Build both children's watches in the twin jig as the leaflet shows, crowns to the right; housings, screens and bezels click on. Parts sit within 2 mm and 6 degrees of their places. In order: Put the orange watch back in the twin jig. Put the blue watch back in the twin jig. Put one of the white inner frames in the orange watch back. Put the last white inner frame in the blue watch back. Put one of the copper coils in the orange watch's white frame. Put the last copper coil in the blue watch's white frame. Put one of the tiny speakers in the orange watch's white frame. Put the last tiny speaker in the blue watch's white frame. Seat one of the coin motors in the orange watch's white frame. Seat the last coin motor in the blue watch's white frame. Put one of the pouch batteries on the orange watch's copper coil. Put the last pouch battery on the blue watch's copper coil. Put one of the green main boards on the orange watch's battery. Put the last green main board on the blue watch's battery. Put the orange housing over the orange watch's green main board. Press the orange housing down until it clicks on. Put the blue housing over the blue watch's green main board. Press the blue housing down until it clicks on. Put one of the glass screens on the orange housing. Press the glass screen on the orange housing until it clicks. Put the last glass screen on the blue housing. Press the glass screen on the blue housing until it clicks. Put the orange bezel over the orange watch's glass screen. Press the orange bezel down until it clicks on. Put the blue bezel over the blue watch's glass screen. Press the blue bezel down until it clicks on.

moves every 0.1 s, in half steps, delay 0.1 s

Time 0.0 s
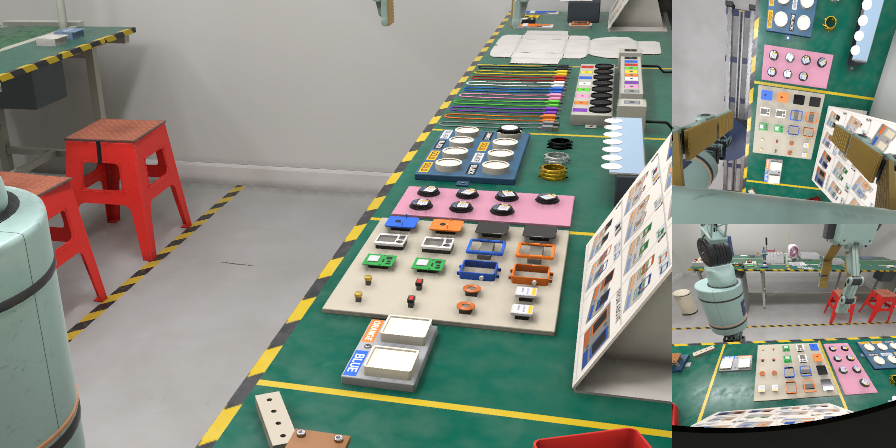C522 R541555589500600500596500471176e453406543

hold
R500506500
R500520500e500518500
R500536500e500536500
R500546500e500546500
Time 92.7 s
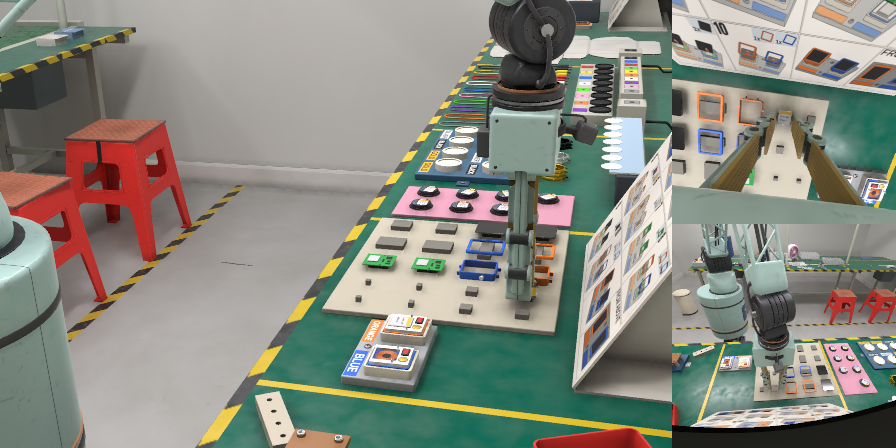C522 R558630532500600500471500404032e496446522

R500502500500500500491
hold
hold
hold
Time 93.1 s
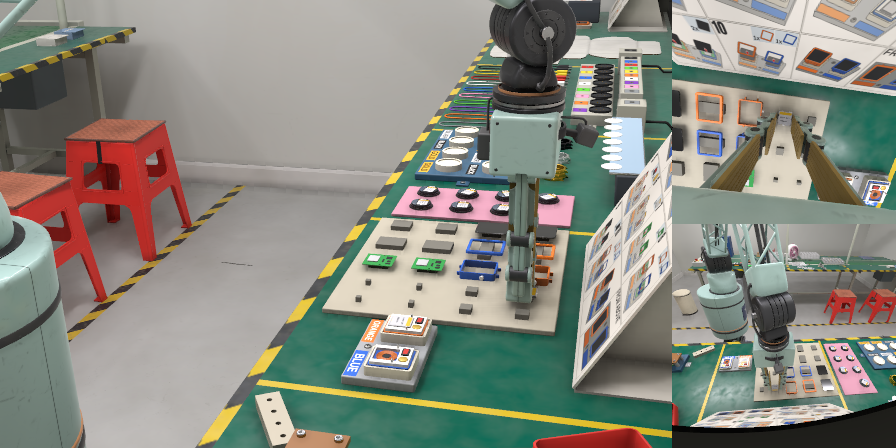C522 R558631532500600500471500404025e497446522

hold
R498500499500500500497
hold
R500500500
hold
R500498500
R500490500
R498478499
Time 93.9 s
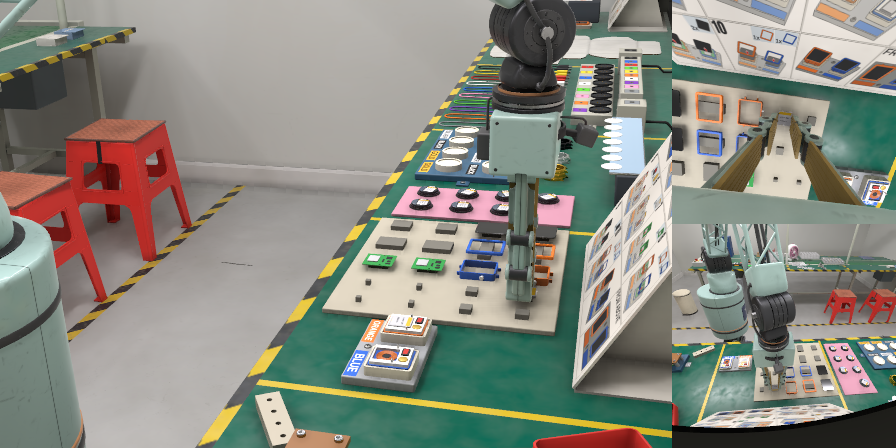C522 R558631532500600500471500404025e497446522

R492468494
R481464484
R466470470
R451478458
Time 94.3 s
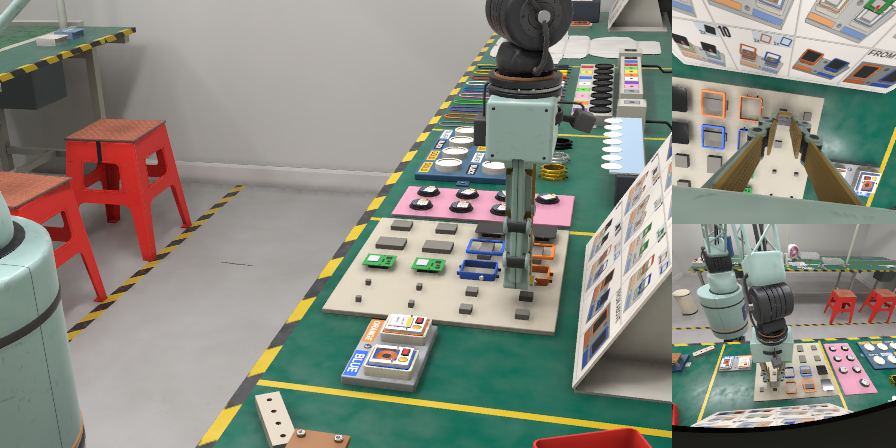C522 R556625530500600500471500404025e493441521

R435488446
R426496437
R424500433
R424500433
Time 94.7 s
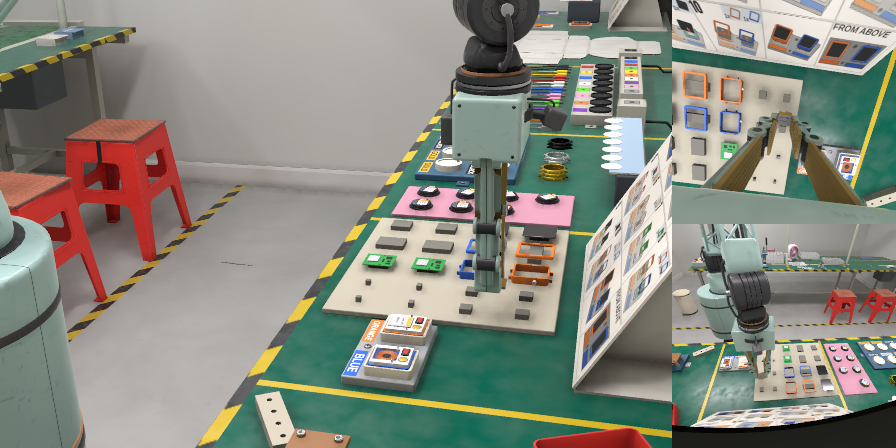C522 R544622519501600501471501404025e486434514

R424500436
R423500435
R423500435
R424500436
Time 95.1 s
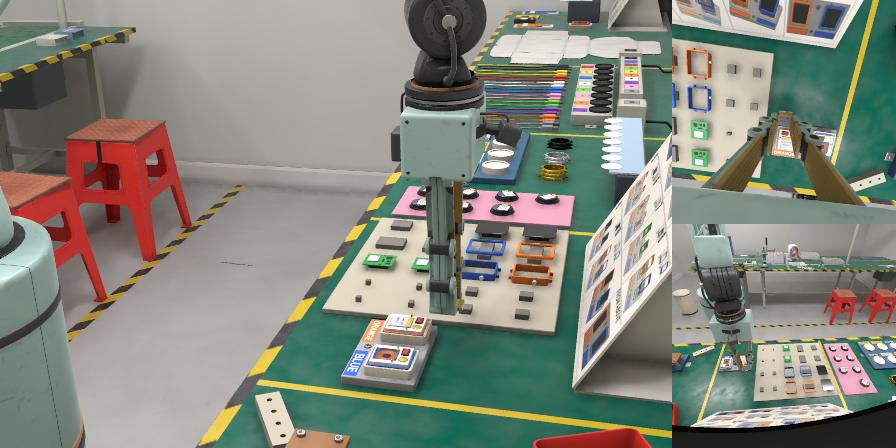C522 R528622506501600501471501404025e480429504

R431506441
R441508448
R454512462
R469514473
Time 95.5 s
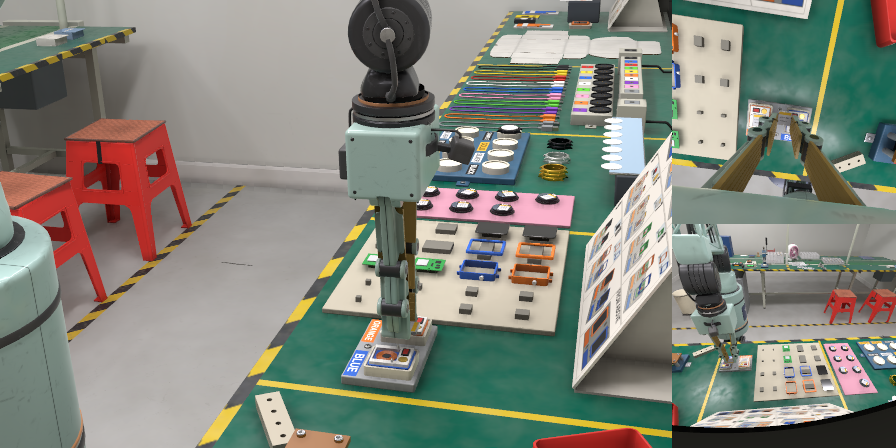C522 R513623493501600501471501404025e476426495

R481512484
R491508491
hold
hold
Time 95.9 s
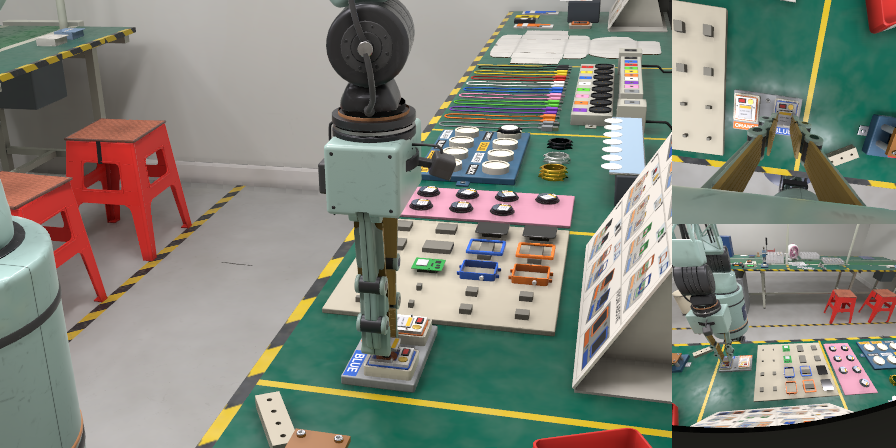C522 R508625489500600501471501404025e477427492

R500500500
hold
hold
hold
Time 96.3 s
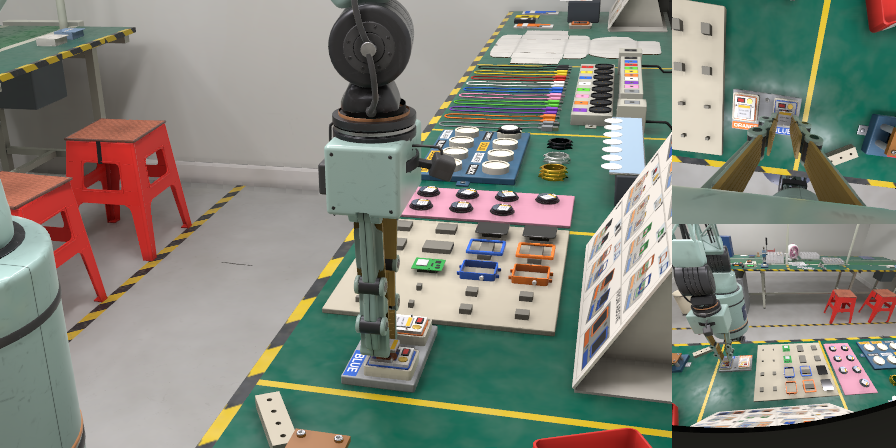C522 R508625489500600500471500404025e477427492

hold
R500504500
R500510500
R500510500
R500506500500500500507
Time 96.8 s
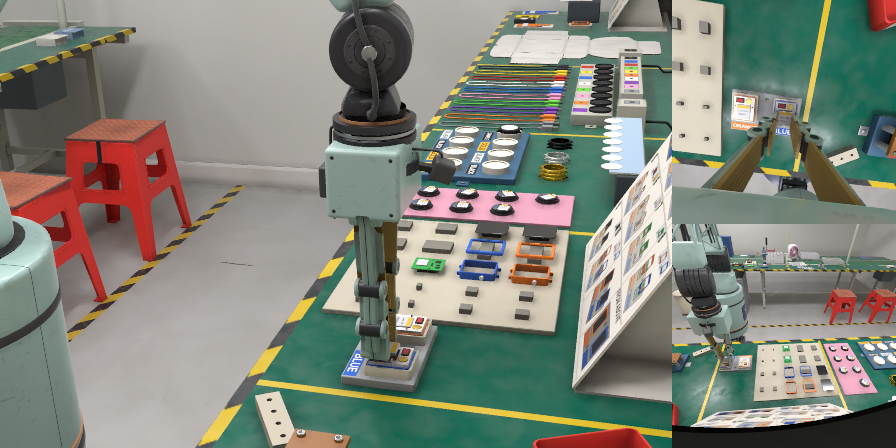C522 R508627489500600500471500404025e478428492

hold
hold
hold
hold
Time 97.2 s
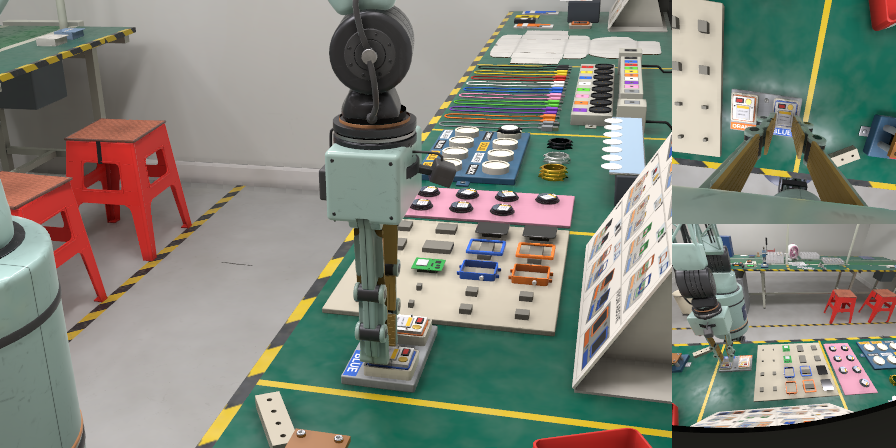C522 R508627489500600500471500404033e479428492

hold
R500492500
R502482501
R505478512
R509480527500500500515
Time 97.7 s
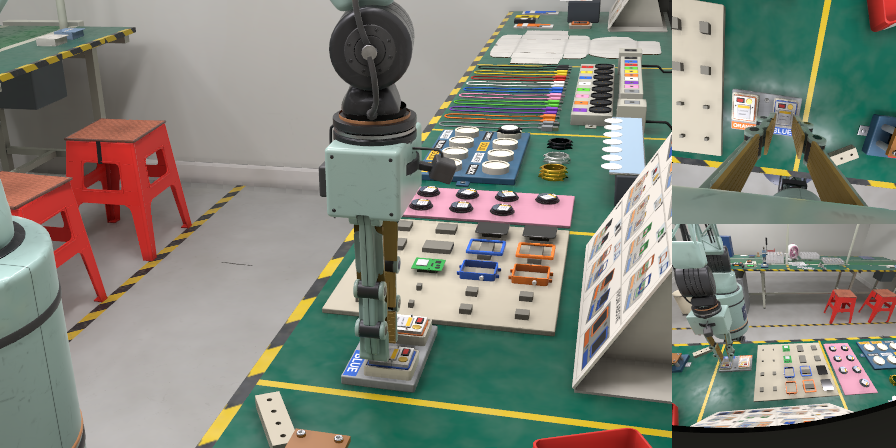C522 R508625489500600500471500404032e477427492

R514486549
R520488568
R527494589
R531498600
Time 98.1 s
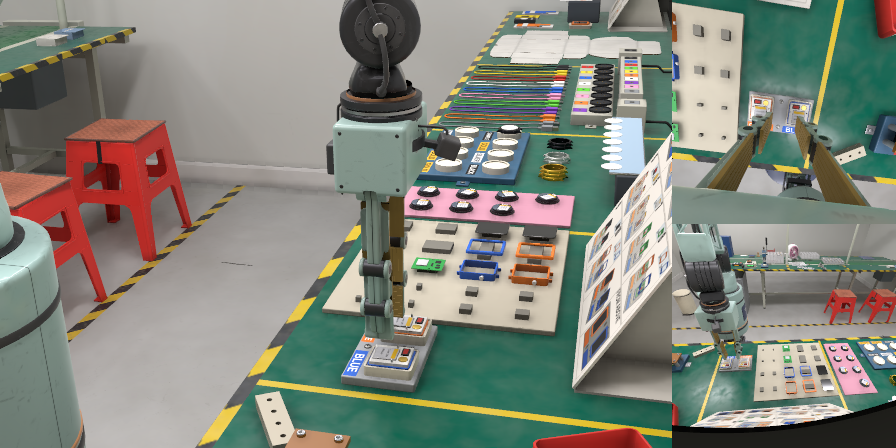C522 R511622498500600500471500404047e475425500

R533502605
R533502605503500499500
R534502608
R532502607
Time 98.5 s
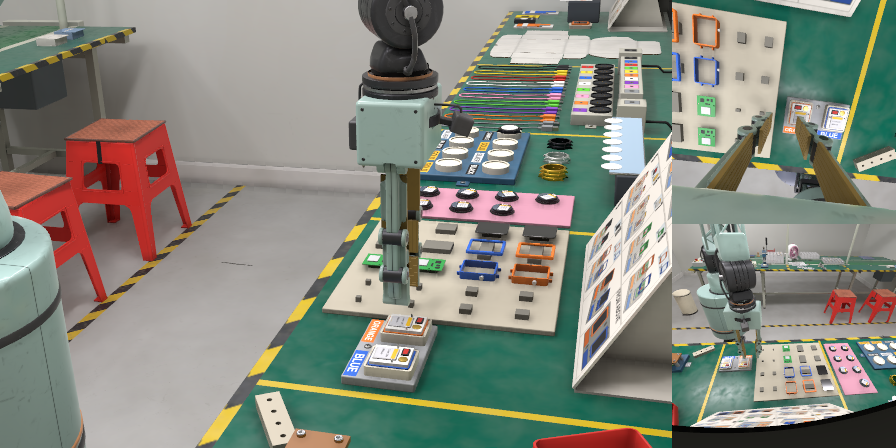C522 R518622519499600498471498404047e477427516

R532504607
R533508605
R530516597
R526522584
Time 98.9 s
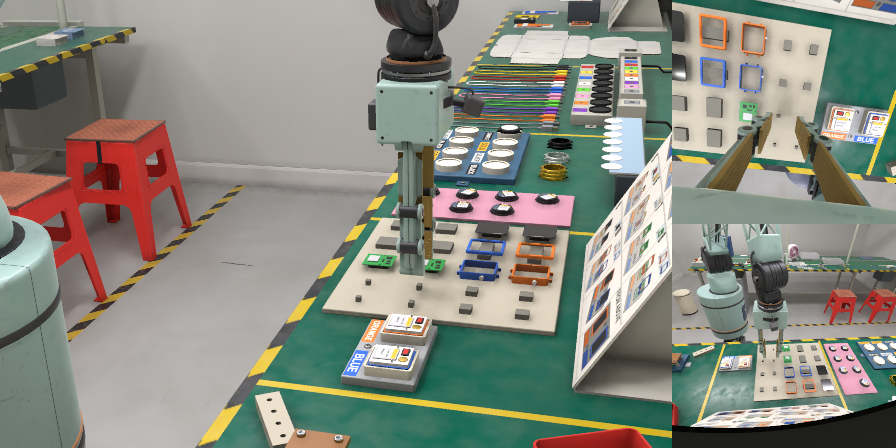C522 R524622542500600498471498404047e478430531

R519522565
R515520546
R509514527
R506508514
